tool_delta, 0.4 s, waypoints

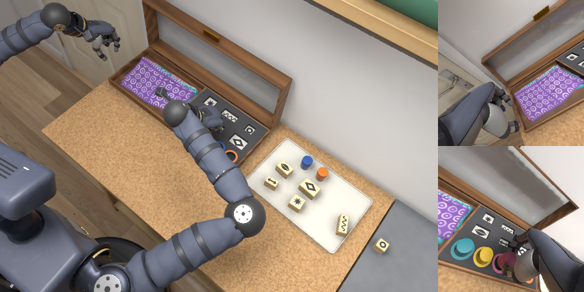R -20 1000 644, 0 100 0, 76 0 64, 24, tips 15 25 124, 24 63 126, 6 65 125, -10 43 56, -22 42 51. L -327 913 874, 7 100 -5, -64 0 -77, 19, tips 15 -23 124, 15 -70 126, 6 -43 74, -10 -41 66, -21 -39 60. Base. Camera 1081, 2 86 51, 100 -2 0

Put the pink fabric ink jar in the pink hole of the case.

R500498509500500500486t501518495i498491497m500490496r500500500l500500500 L500500500500500500499t500499500i500500500m500500500r500500500l500500500 B500500500
